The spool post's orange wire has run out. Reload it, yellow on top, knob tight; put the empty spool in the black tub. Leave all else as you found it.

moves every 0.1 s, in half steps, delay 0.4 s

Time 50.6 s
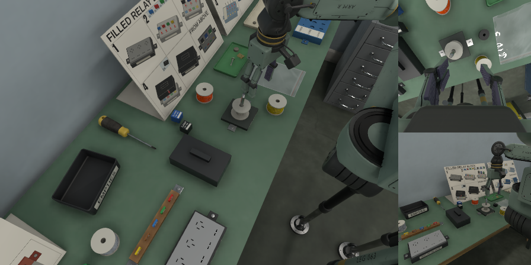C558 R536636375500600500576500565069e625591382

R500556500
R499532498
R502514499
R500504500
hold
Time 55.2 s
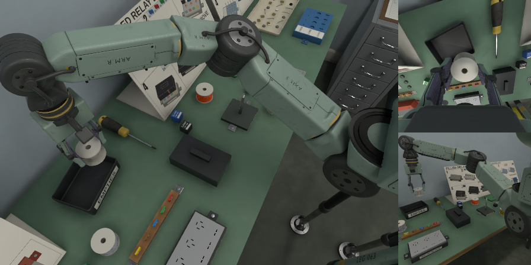C558 R433629320501600499567500574053e513591355

R496530500
R500512500
R501504502
hold
hold
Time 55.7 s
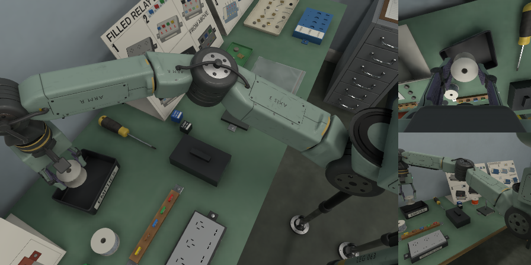C558 R421644313500600500565500576053e503600345

R512510509
R523520517
R518536515
R505546504
R500550500
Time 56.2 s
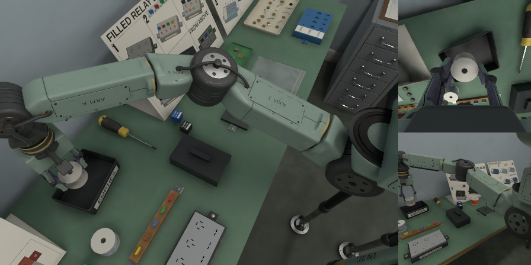C558 R421646313500600500565500576053e504600346

R500544500
R502530499
R500520500
R500510500
hold
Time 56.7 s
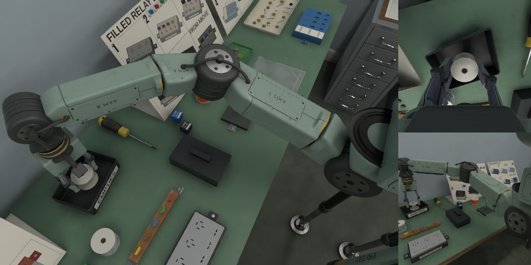C558 R424656316500600500565500576053e506604353

hold
R500500500500500500510
hold
hold
hold
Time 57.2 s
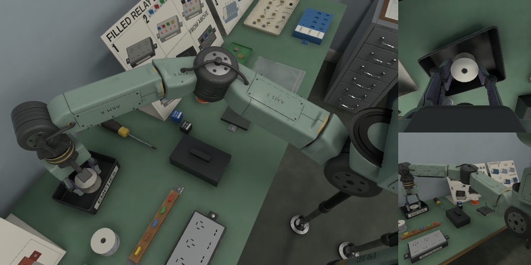C558 R424661316500600500565500576053e506607354

hold
hold
R500474500
R501448502
R509430509
R522430522500500500503
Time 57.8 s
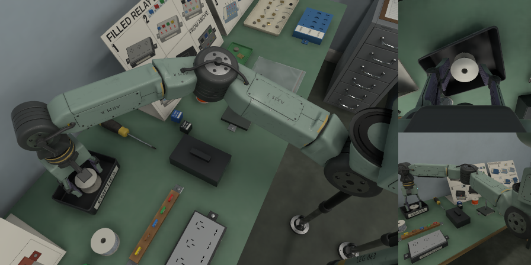C558 R424661316500600500565500576063e506607354

R543448544
R562474561499500498504e556472567
R572490572e569480578
R575498573
R577502576
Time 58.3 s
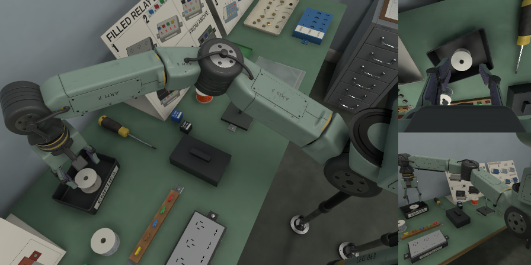C558 R426647318500600500565500576063e508600354

R574500575
R573500573
R574502571501500497504
R576502574
R574500575499500498503
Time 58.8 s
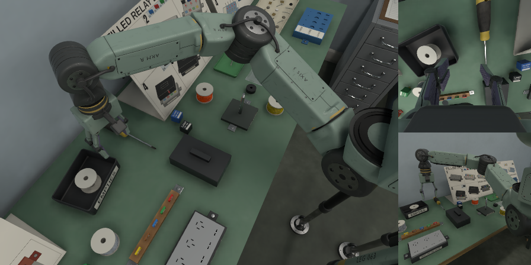C558 R445644337500600500565501576067e527595374

R574502575
R572502572
R576502574
R577500576502500499503
R577500576e587504516
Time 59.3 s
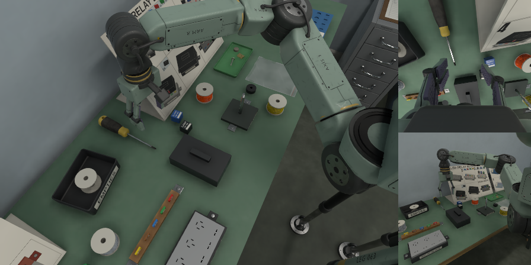C558 R466643357500600500565500576071e550596389

R573502573e584504510
R569504569499500498500
R567512566
R549524546
R529534527
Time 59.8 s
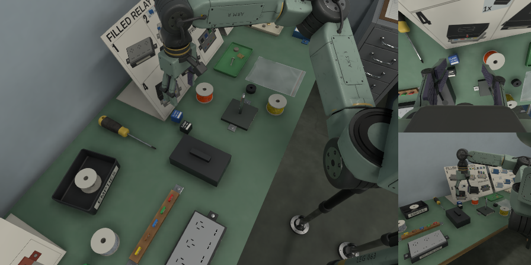C558 R487644378500600500565500576074e574598396

R511528512
R502518503
hold
hold
hold
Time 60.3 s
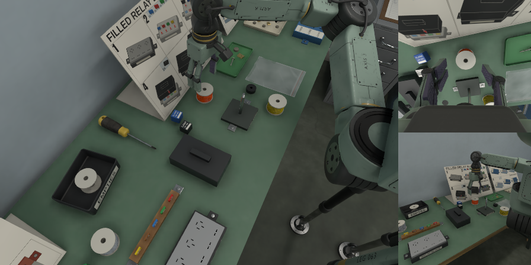C558 R502648392500600500565500576074e591603397

R501516497
R500534496500500500495
R501542497
R501544497
R500534500
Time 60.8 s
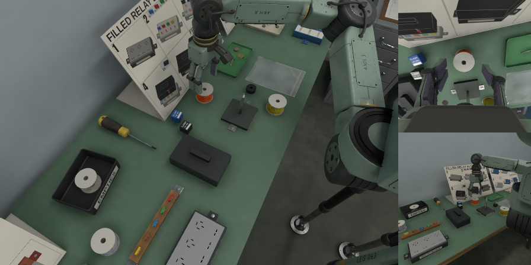C558 R502651392500600500565500576074e591604397

R500522500
R500510500
hold
hold
R500500500500500500475
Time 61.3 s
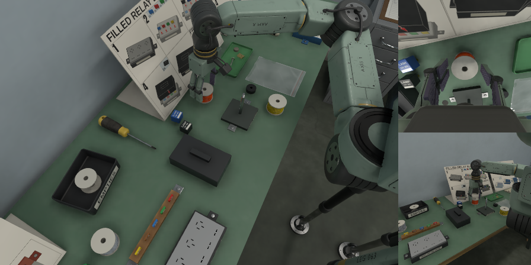C558 R502661392500600500565500576069e591609399

hold
hold
hold
hold
hold
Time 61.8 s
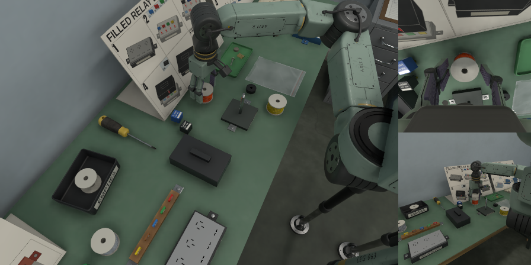C558 R502662392500600500565500576066e592609399

hold
hold
hold
hold
R500478500
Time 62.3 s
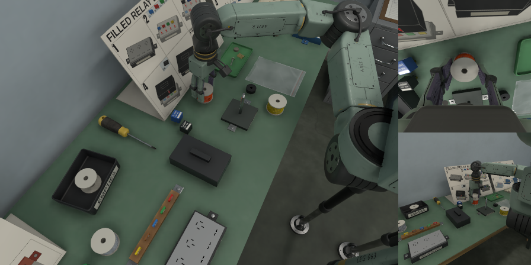C558 R502662392500600500565500576054e592609399

R502454499
R502430499
R503412498
R511408491
R523410485
R542426472
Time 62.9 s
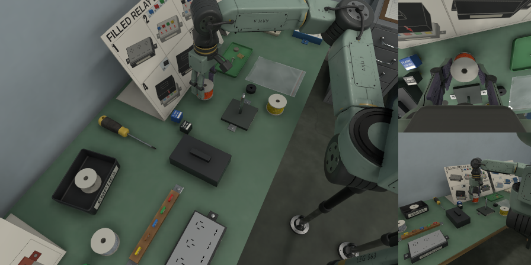C558 R502655392500600500565500576053e591607398

R558444460
R572468453e564482480
R577490450
R576504451
R565510457
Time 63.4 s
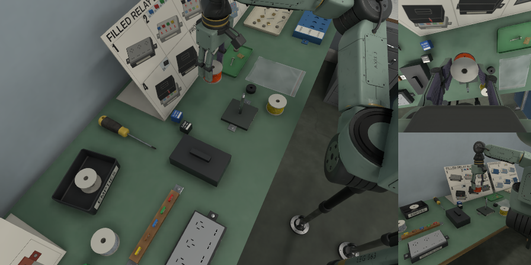C558 R509633387500600500565500576053e594596395

R542518472
R520520487
R509514495
hold
hold
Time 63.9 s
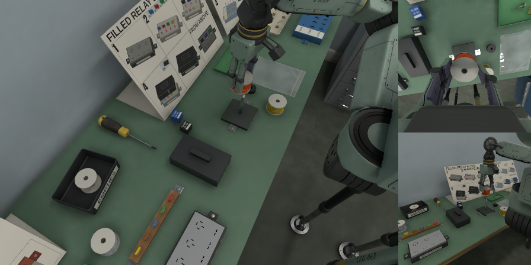C558 R528631374500600501565500576053e612596390

hold
R500512500
R500524500
R500526500
R499526498e505508502
R500534500e507510501
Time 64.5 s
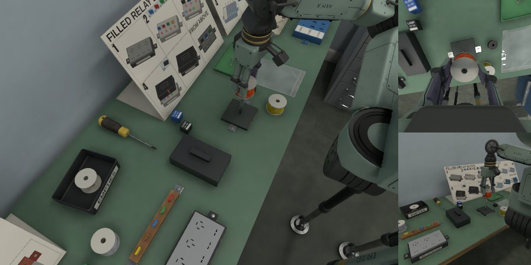C558 R530634373500600500565500576053e615598390

R500542500
R500552500
R500556500
R500554500
R500548500
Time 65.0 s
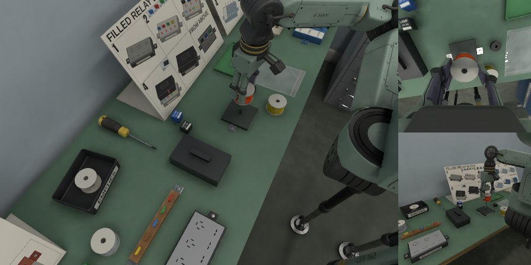C558 R530641373500600500565500576053e616601390

R500536500
R500524500
R500510500
hold
hold
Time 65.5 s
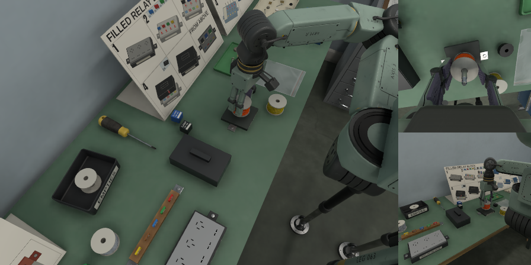C558 R530656373500600500565500576053e617608392

R500500500
hold
hold
hold
R500500500500500500510
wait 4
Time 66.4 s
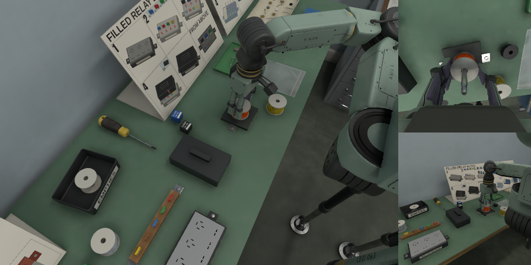C558 R530659373500600500565500576053e617610392

hold
R500478500
R500454500500500500503
R500432500
R503420501500500500504
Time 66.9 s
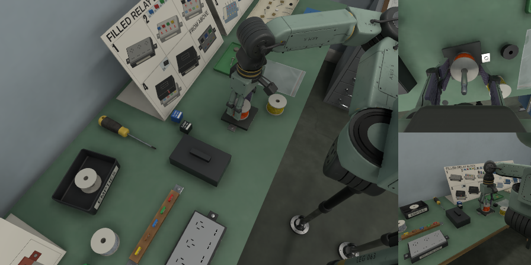C558 R530659373500600500565500576064e617610392

R510426501500502500500
R521442504500502500503e517468481
R548462512499504498500e554462461
R576480517499506498500e582482450
R590496521500506500500e595498440
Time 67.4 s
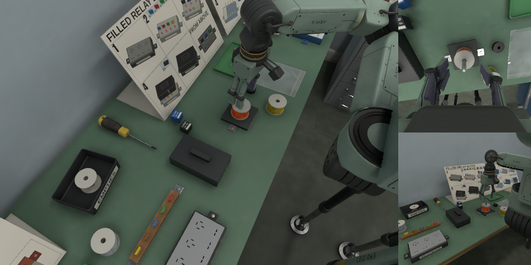C558 R530643373500600500565500576068e616604391

R592512522500506500504e595506433
R576536517499506498500e576524448
R560556512499506498500e557540463
R533558506
R513548502500504500500
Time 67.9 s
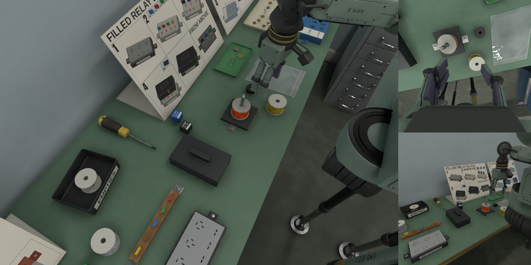C558 R548636377500600500568500573072e633598380

R503532501
R500516500
hold
hold
hold
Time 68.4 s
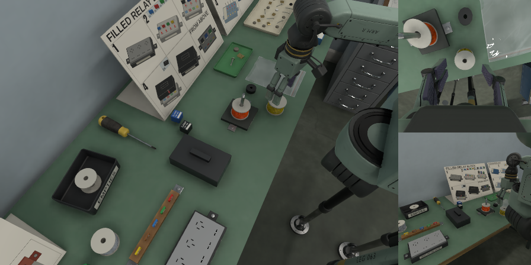C558 R559649379500600499571501570075e646607371

R498518501
R500534500502500499495
R500542500
R500542500500500500494
R500534500
R500522500
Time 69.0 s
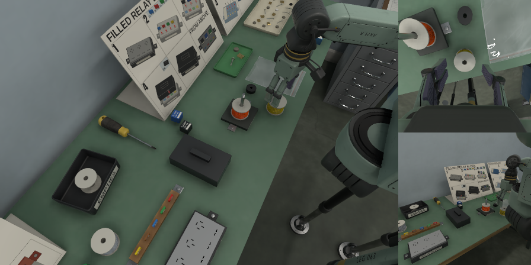C558 R558652379500600500571501570075e647609371

R500510500
Re501494497
hold
R500498500500500500475
hold
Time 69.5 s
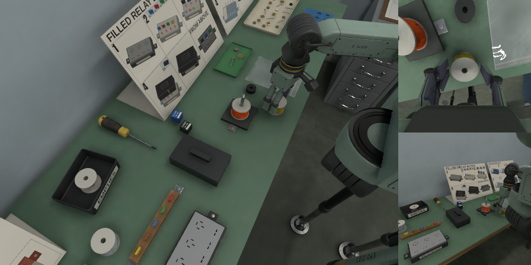C558 R558662379500600500571500570069e647613372

R500500500
hold
hold
hold
hold
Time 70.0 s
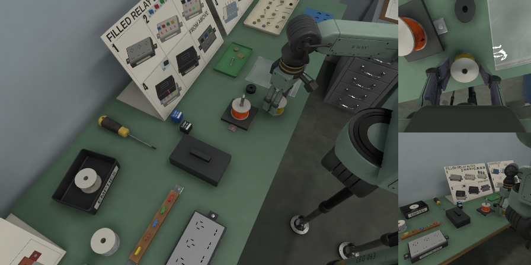C558 R558662379500600500571500570061e647613372

hold
hold
hold
R500474500
R500446500
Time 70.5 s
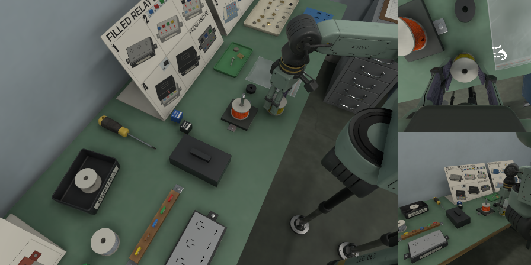C558 R558662379500600500571500570053e647613371

R497418499
R493404499
R477400497e468438509
R458406491e453430515
R432432485e433434528
R411462481e418448542
